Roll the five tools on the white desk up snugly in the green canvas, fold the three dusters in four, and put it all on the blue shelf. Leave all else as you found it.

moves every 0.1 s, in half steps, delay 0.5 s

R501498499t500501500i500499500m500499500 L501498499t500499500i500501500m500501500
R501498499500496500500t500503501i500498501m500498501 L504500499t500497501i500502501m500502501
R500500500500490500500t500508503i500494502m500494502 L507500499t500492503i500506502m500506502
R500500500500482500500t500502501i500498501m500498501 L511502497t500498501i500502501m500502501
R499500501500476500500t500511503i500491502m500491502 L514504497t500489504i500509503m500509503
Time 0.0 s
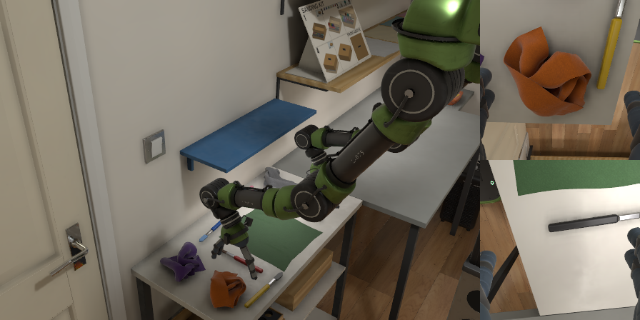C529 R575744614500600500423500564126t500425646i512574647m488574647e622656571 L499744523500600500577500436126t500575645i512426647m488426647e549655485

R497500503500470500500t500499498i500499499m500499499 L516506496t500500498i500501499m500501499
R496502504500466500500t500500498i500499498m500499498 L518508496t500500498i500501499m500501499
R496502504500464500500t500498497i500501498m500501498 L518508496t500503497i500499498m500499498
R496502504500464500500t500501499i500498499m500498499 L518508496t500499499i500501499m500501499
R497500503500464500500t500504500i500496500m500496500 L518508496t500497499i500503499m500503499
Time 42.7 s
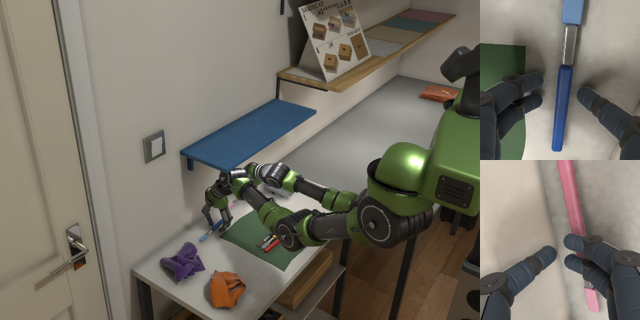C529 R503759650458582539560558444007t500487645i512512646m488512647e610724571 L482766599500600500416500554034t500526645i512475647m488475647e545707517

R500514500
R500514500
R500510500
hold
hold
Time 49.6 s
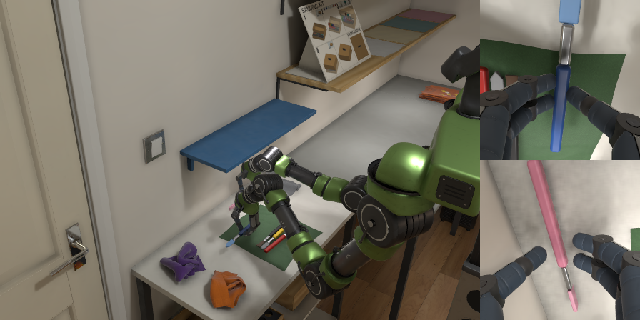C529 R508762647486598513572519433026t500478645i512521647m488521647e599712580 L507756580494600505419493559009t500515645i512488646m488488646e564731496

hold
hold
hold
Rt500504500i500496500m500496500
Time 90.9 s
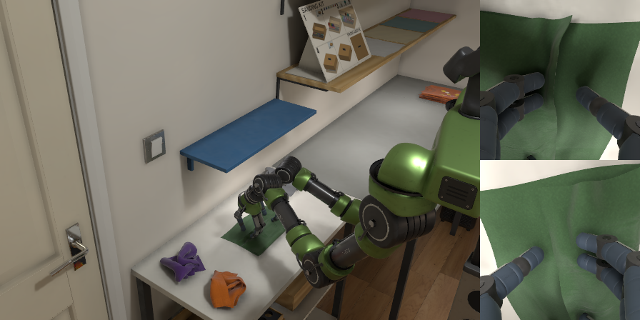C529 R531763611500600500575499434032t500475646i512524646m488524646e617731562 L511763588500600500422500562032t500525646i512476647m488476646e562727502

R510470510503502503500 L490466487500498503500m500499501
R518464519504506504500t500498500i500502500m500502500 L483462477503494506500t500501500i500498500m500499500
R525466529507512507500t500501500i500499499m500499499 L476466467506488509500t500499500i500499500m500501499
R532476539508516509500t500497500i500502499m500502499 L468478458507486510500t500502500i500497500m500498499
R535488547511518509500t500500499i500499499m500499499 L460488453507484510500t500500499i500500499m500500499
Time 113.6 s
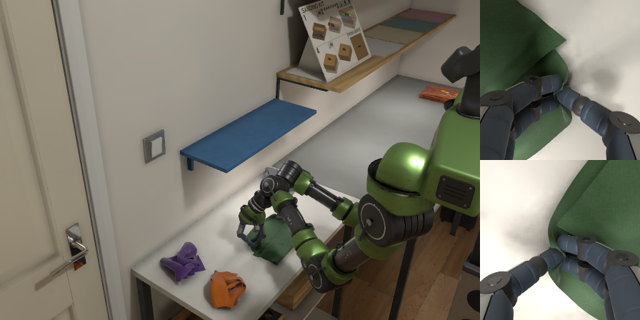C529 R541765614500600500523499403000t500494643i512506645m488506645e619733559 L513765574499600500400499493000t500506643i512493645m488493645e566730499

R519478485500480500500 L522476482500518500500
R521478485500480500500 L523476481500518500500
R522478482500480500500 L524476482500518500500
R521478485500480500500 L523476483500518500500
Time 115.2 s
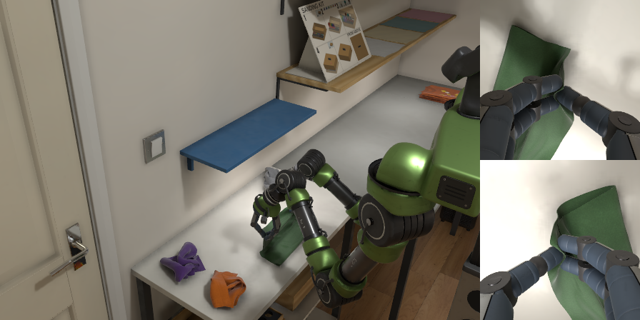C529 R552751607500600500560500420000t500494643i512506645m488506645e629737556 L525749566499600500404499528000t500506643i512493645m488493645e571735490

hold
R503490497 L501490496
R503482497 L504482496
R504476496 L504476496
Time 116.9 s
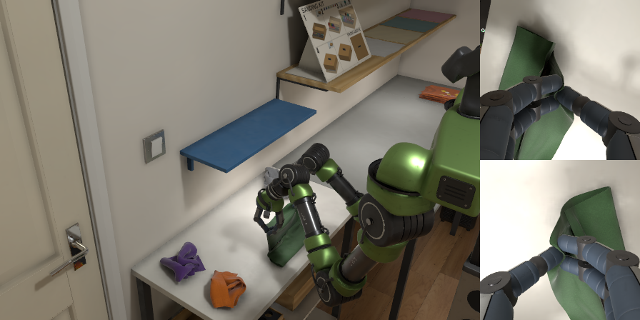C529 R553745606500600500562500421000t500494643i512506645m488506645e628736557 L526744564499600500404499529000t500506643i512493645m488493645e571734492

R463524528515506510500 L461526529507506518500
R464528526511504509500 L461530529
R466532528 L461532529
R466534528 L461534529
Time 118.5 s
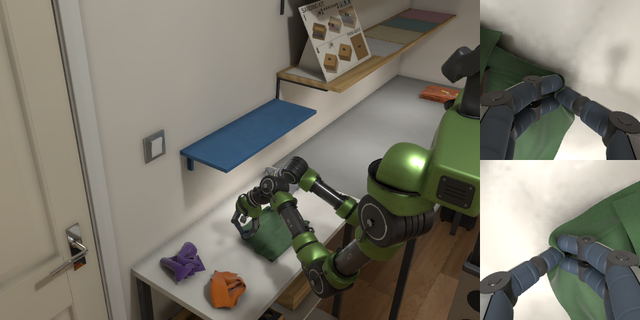C529 R533761621493599511557513419000t500494643i512506645m488506645e619732561 L504760581487599505407486534000t500506643i512493645m488493645e565730498

R499472499 L497472500
R513462487 L511462489
R522456479 L520454481
R529456475 L529452475
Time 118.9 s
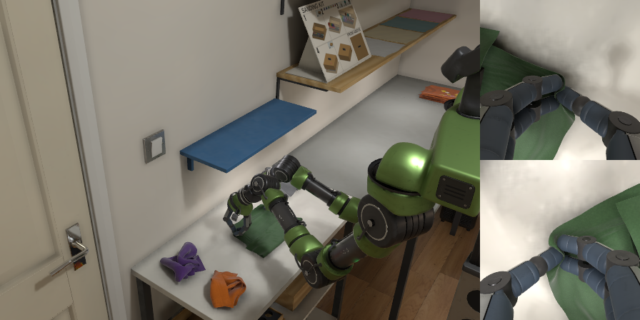C529 R527762626493599511557513419000t500494643i512506645m488506645e614729564 L498761587487599505407486534000t500506643i512493645m488493645e561726503

R532456472 L532454472
R533458471497500497500 L534456469499500499500
R536460468494500497500 L536458468497500494500
R539464468493498496500 L539462465497500491500
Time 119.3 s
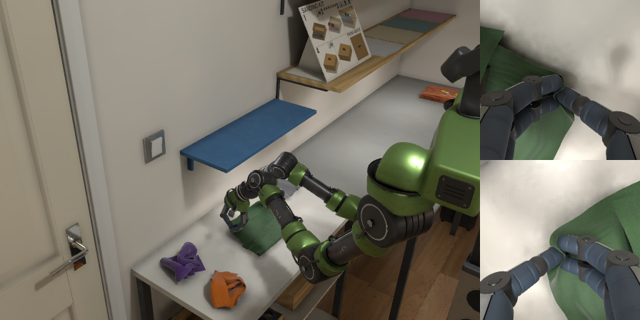C529 R527757626492599511557514419000t500494643i512506645m488506645e614729564 L497757587487599505407486534000t500506643i512493645m488493645e560725504

R540466467492498494500 L540464464496500490500
R540466467492498494500 L542466465496500490500
R540466467492498494500 L542464465496500490500
R539464465492498494500 L539464465496500490500
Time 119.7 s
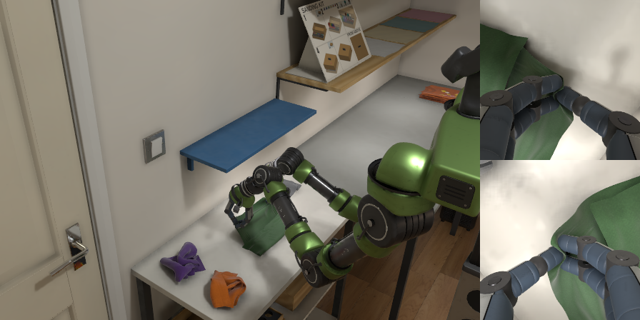C529 R532751622492599511557514419000t500494643i512506645m488506645e616730563 L502750583487599505407486534000t500506643i512493645m488493645e562727502

R539462468492500494500 L539462465496500490500
R537462469493500493500 L536462468496500490500
R534462472493500493500 L534462472
R530466474494500494500 L529464475496500493500
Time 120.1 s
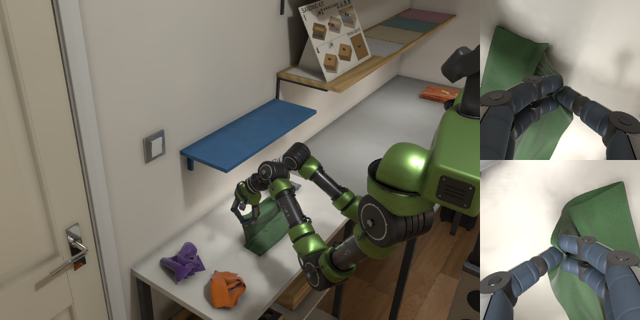C529 R538746617495600507558509419000t500494643i512506645m488506645e618731562 L508745578492600503407491535000t500506643i512493645m488493645e564728500

R524470479494500497500 L526470478
R517480486 L519478485
hold
R504494496499500499500 L504494496
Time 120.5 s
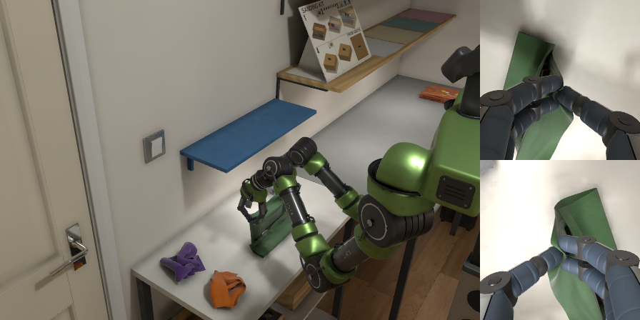C529 R544740613498600503559504419000t500494643i512506645m488506645e619732561 L514739573497600502406496535000t500506643i512493645m488493645e565729500

hold
hold
hold
R507496493 L507498493
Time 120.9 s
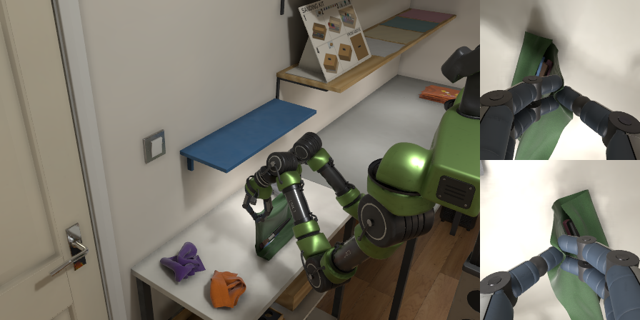C529 R547736610499600500559501419000t500494643i512506645m488506645e619732561 L517735570499600500406499535000t500506643i512493645m488493645e565729500

R514494489 L516498488
R524492482 L526498481
R531492478 L534500475
R534496475 L537502472
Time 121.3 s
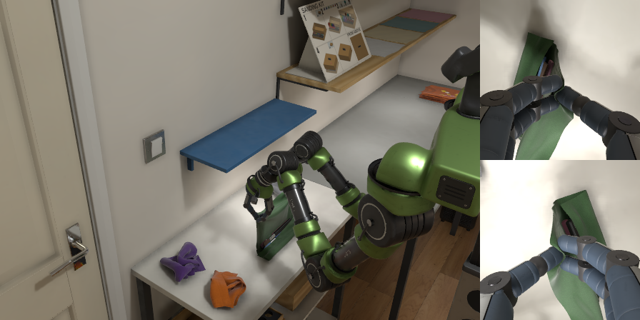C529 R547736609500600500559500419000t500494643i512506645m488506645e618732562 L518734570499600500406499535000t500506643i512493645m488493645e565729500

R536500474 L540506470
R536506474 L540510470
R537510472503500500500 L540512470
R536516474504500501500 L539516471500500503500
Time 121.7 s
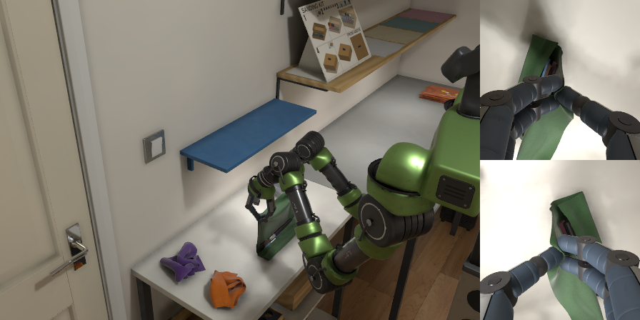C529 R550735607500600500559500419000t500494643i512506645m488506645e620733560 L521734568499600500406499535000t500506643i512493645m488493645e566730498

R536520474506500503500 L537520472503500506500
R536522474507500504500 L537522472503500509500
R536524474507500504500 L536524474503500509500
R533526474507500504500 L536526474503500509500
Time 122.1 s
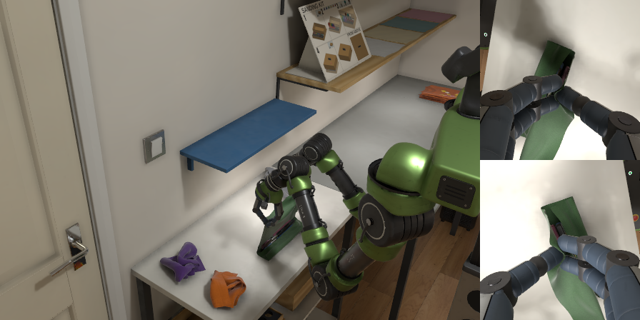C529 R556736604500600500559500419000t500494643i512506645m488506645e625735558 L527736563499600500406499535000t500506643i512493645m488493645e570733494

R532530475507500504500 L533530476504500507500
R529532478507500504500 L530532476503500506500
R529532481506500506500 L529534478503500506500
R524530482 L524530482
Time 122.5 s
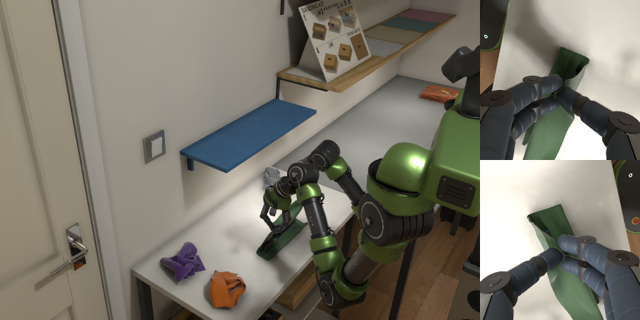C529 R561739600498600504559504419000t500494643i512506645m488506645e632738553 L532739559495600501406495535000t500506643i512493645m488493645e574736488

R520522486503500503500 L520524486501500504500
R513514490
hold
hold
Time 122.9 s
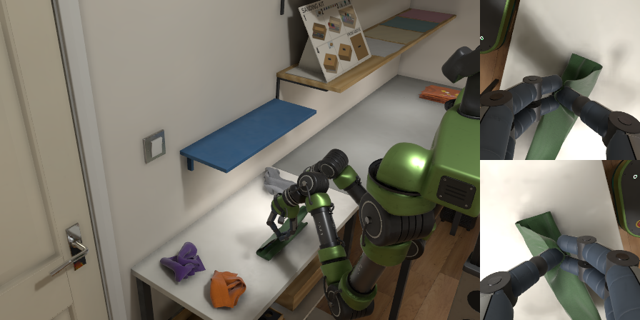C529 R565744597495600507558508419000t500494643i512506645m488506645e641741548 L537744556492600503407491535000t500506643i512493645m488493645e578739480

hold
hold
R504506496501500501500 L504506496501500501500
R507514493 L509514492
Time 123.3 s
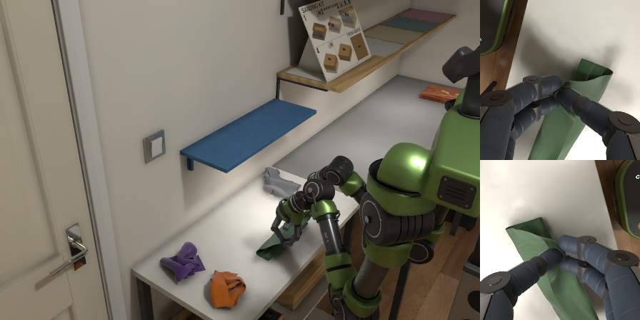C529 R568747595494599508558510419000t500494643i512506645m488506645e646741546 L539747555490599503407489535000t500506643i512493645m488493645e580740476

R511524489504500501500 L513524490501500504500
R516530488506500503500 L516532488503500506500
R516538488 L516538488
R514540489503500503500 L516542488501500504500
R511544489 L511542489
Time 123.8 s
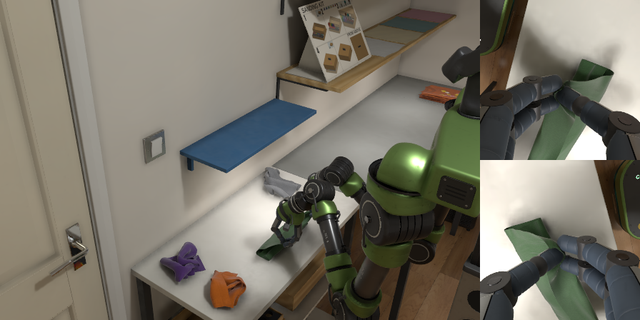C529 R568748595494599508558510419000t500494643i512506645m488506645e647742545 L539748555490599504407489534000t500506643i512493645m488493645e580740475

R510544490501500501500 L509544492
R506546494 L504544496
R503544497 L501544499
R499538501 L500538500
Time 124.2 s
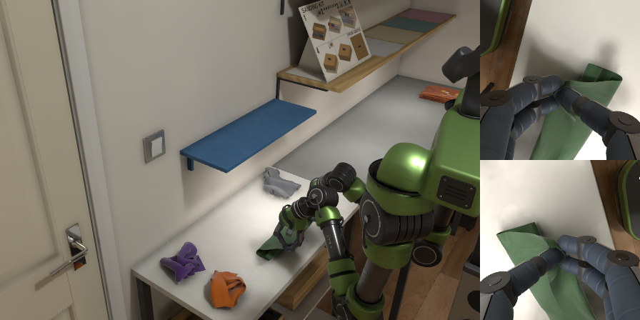C529 R570753594493599511558513420000t500494643i512506645m488506645e653742542 L542753553487599505407487534000t500506643i512493645m488493645e582741470

R499528501 L497530500
R500518500 L499518499
hold
L501502499
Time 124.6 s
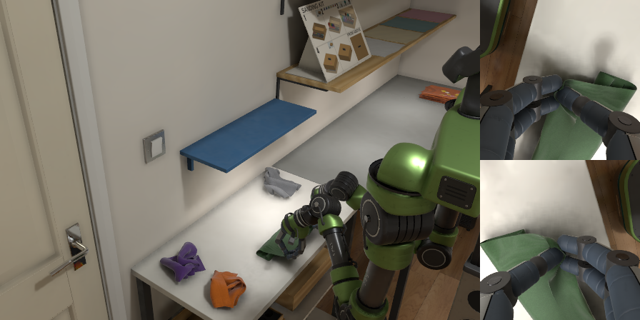C529 R571760592492599511558514420000t500494643i512506645m488506645e658742540 L543760552486599504407486534000t500506643i512493645m488493645e583742466

hold
hold
hold
hold
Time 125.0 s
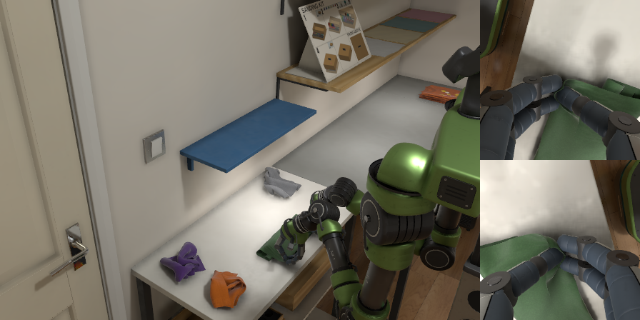C529 R571764593492599511558514420000t500494643i512506645m488506645e659742539 L542764552487599504407486534000t500506643i512493645m488493645e584742465

R501498499496496496500t500504499m500496499 L501498499499504496500
R501500499490494493500t500503499i500496499 L501498499495508489500t500496499m500504499
R501500499485490487500t500501500i500499500m500499500 L501500496492512480500t500499500i500501500m500502500
R503500497478488483500t500495502i500504501m500504501 L501502496489516474500t500505502i500496501m500496501
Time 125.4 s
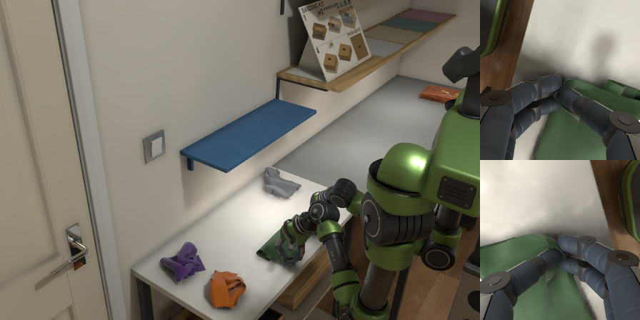C529 R571764593492599511558514420000t500494643i512506645m488506645e659742539 L542765552487599505407486534000t500506643i512493645m488493645e584742465

R504500499476486481500t500491502i500508501m500508501 L503502494488518473500t500509502i500493501m500493501
R506500497476486481500t500491502 L504500496488518473500t500509502i500493501m500493501
R506500494t500491502i500508501m500508501 L507500493492514480500t500509501i500492501m500492501
R507498493490494493500t500495501 L509500492i500495501m500496501
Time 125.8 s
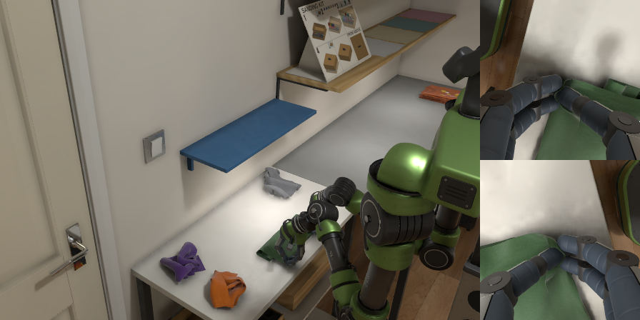C529 R571765593495600507560509421000t500494643i512506645m488506645e657742540 L543765552491600503408491538000t500506643i512493645m488493645e583742466

R509498492t500494500i500506500m500506500 L510498493t500506500i500494500m500494500
R510498490t500496500i500504500m500504500 L510498493i500496500m500496500
R510498490t500494500i500505500m500506500 L510498493t500505500i500495500m500494500
R510498490t500496500i500504500m500504500 L510498490i500496500
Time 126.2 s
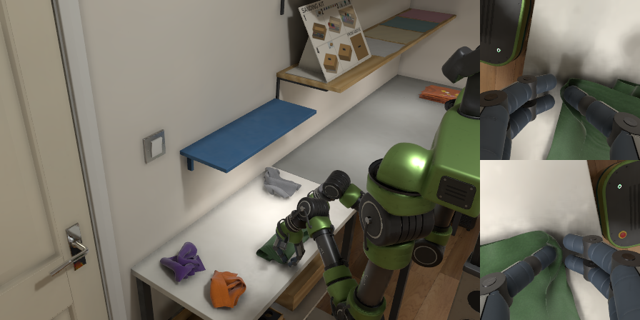C529 R572765592505600495566494425011t500485645i512514646m488514646e651742544 L543765551505600497411506546012t500515645i512486646m488486646e581741469

R514498492 L510498487
R518500493t500498500i500502500m500502500 L510500482t500502500i500498500
R521500493 L510500479t500501500
R523500495t500498500i500501500 L510500476t500501500i500499500m500499500
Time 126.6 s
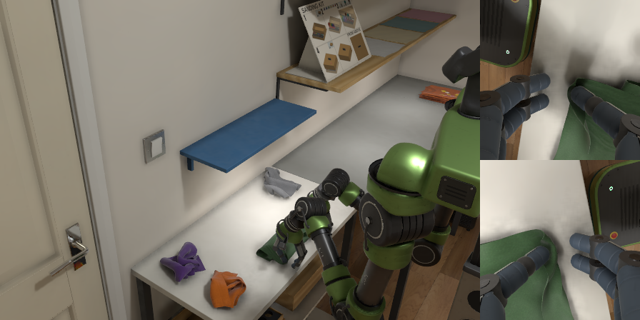C529 R573765591506600494567491426023t500479646i512519647m488519647e651742544 L545765550507600496412508547023t500521645i512481647m488481647e581741469

R524500493t500499500 L509498478
R526500495 L509500475
R526500495 L507500476
R526500495 L507500476
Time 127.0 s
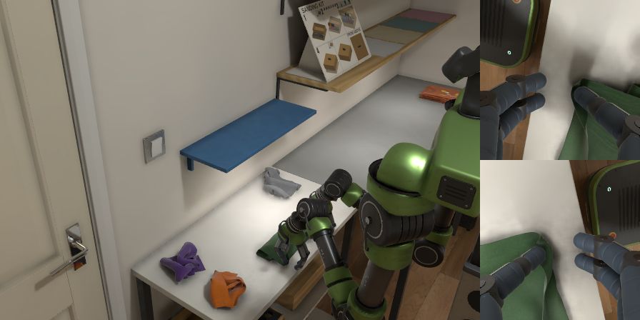C529 R576765590506600494567491426029t500476646i512522647m488522647e653742542 L546765548507600496412508547029t500524645i512478647m488478647e582742466

R526500495 L507500476
R524500496 L509500475
R524500496 L509500475
R524500496t500501500 L507500476
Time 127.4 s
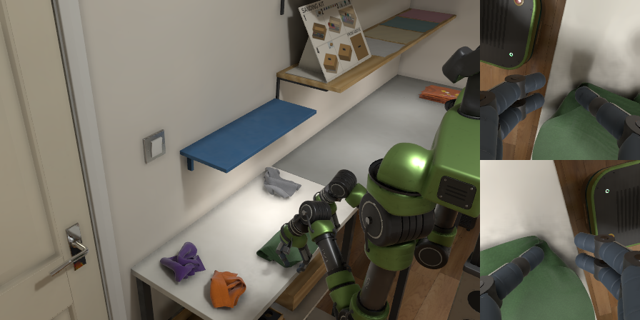C529 R579765589506600494567491426030t500475646i512523647m488523647e656742541 L547765545507600496412508547030t500524645i512477647m488477647e583742463

R521500496 L506500477
R517500497 L506500483
R511500497
hold
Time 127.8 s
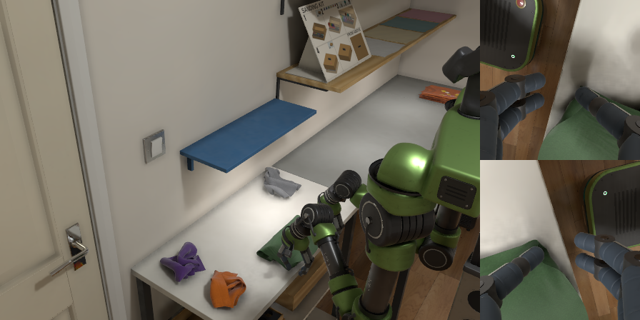C529 R583765589506600494567491426030t500475645i512523647m488523647e659742539 L548765541507600496412508547030t500524645i512477647m488477647e584742460

hold
hold
R504488501 L499486499t500502500i500498500m500498500
R507476504 L497470500t500504500i500496500m500496500
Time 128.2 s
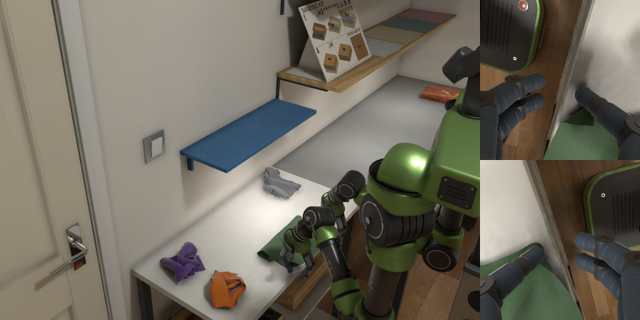C529 R586765589506600494567491426030t500476645i512523647m488523647e661742538 L549765539507600496412508547030t500524645i512477647m488477647e585742457

R507462510 L496456504t500504500i500496500
R505458514t500499500i500501500m500501500 L494452511t500503500i500496500m500496500
R504460521500502500500 L493454518t500504500i500496500m500496500
R500464528501504501500t500498500i500502500m500502500 L490462527500502503500i500496500m500496500
R495470535m500502500 L488470537500504503500t500505500i500495500m500495500
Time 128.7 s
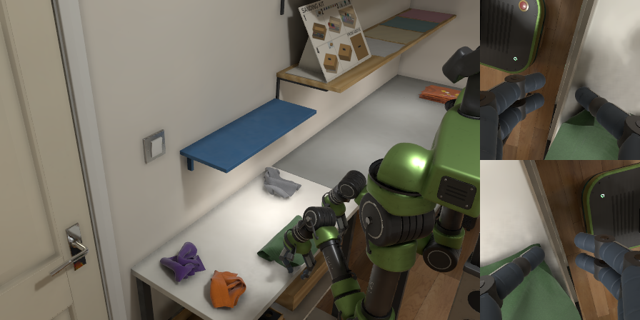C529 R586764589506600494567491426030t500476645i512523647m488523647e661742538 L549764538507600496412508547032t500525645i512477647m488476647e585742458

R492478541504506501500t500497500i500503500m500503500 L487480544501506504500
R491484545504506501500t500498500 L485484551503506503500t500506500i500494500m500495500
R488488548504508501500t500497500i500503500m500503500 L485488554503506503500t500504500i500497500
R488488548503508503500 L484490555503506503500t500506500i500494500m500494500
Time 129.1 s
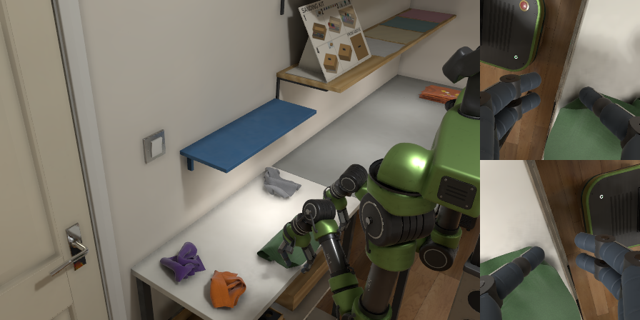C529 R587758591506600493566491426031t500475645i512523647m488523647e658742540 L548757540507600496412508547041t500529645i512472647m488472647e583742463

R486490549503508503500t500498500i500502500m500502500 L485492556503506503500t500503500i500496500m500496500
R486490549504506504500 L484492555503506503500t500506500i500494500m500494500
R486490549504506501500t500498500i500502500m500502500 L484492555503506503500t500503500i500496500m500496500
R488490548504506501500 L484492555503506503500t500506500i500494500m500494500
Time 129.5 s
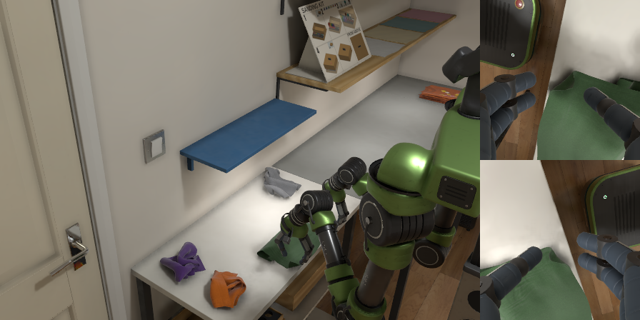C529 R585755598505600495564493424036t500473646i512526647m488526647e653742543 L546754547505600497413506550051t500534645i512467647m488467647e581741471

R488490548504508501500t500497500i500503500m500503500 L484492555504506504500t500504500i500496500m500496500
R488490548504508504500 L484492555504506504500t500506500i500494500m500494500
R488490548504508504500t500497500i500503500m500503500 L485492554503506506500i500496500m500496500
R488490548 L486492552501506504500t500506500i500494500m500494500
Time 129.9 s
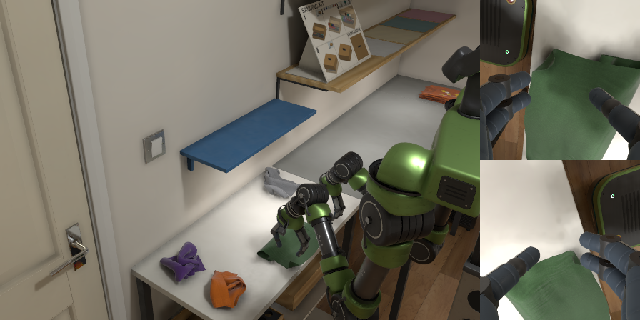C529 R583754606503600496561495421040t500471646i512528647m488528647e649742547 L543753556504600497415505553061t500540645i512462647m488462647e578739478

R488490545504506501500t500498500i500502500m500502500 L486492549503506503500t500504500i500496500
R489490538504506501500 L487492544503504503500t500505500i500495500m500495500
R492492532 L488494537t500503500
R494494520 L493494524501502501500
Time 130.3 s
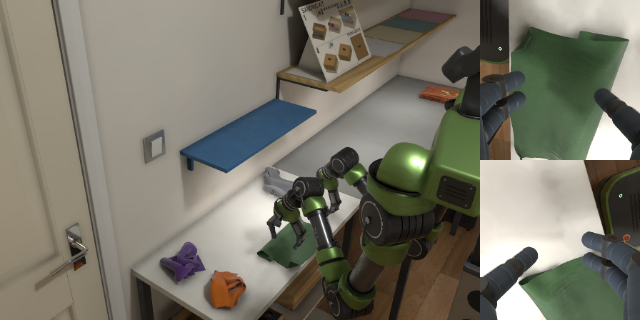C529 R581752613502600498558497419045t500468646i512531647m488531647e645741551 L540752565502600499417502555072t500545645i512456647m488456647e576737485

hold
hold
R500498500
hold
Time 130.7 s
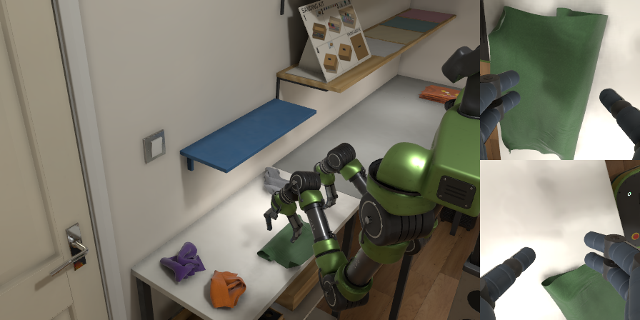C529 R579751621501600499555499417049t500466646i512532647m488532647e641740555 L538751573500600499418500558083t500550646i512451647m488451647e575735490

hold
L503502503
L507506507m500499500
L510512513t500496500i500503500m500502500
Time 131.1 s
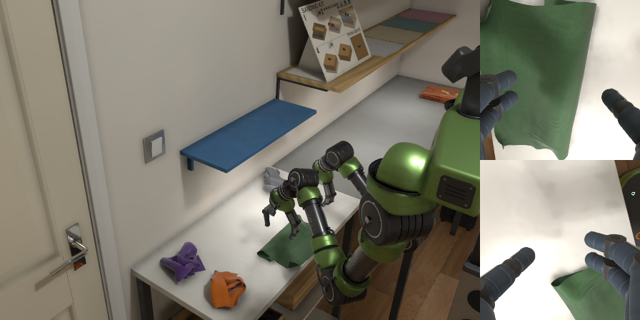C529 R578751623500600500555500416049t500466646i512533647m488533647e641740556 L537751575500600500419500558085t500552646i512450647m488450647e574734492

L514514517499500499500t500498500i500502500
L515516521t500497500i500502500m500502500
L517518523t500499500
L517518523500500497500t500497500i500502500
L517518523500500497500t500501500i500501500
L512522516t500501500
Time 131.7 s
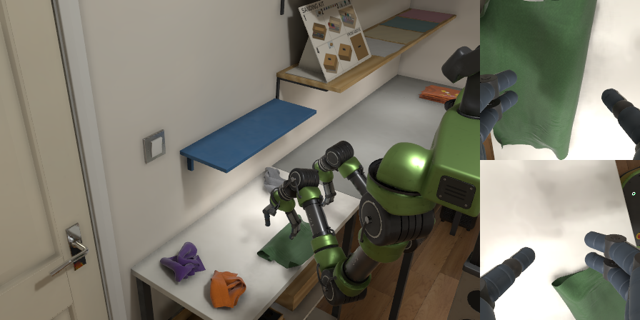C529 R578751623500600500555500416049t500466646i512533647m488533647e641740556 L538752577500600500419500558083t500550646i512451647m488450647e575734493

L508528509
L504532501
L501534499
L500534497500500500500
